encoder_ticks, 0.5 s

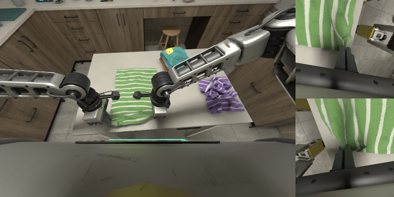R joints 87 19 -118 120 -103 63 8, 261 -38 880, -11 4 -99, 99 8 -10, 2. L joints 77 60 -110 137 -104 69 -9, 223 174 900, -21 -14 -97, -97 -5 22, 2. Torso joints 479. Base. Head 0 62. Camera 104 0 1333, 47 0 -88, 0 -100 0
3033,2267,703,3414,881,2765,2143,2,2924,2732,799,3601,869,2830,1943,2,479,0,0,2048,2047,2754

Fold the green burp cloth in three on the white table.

3059,2341,748,3428,1038,2767,2041,0,2962,2718,826,3596,952,2876,1933,0,480,0,0,2048,2047,2754
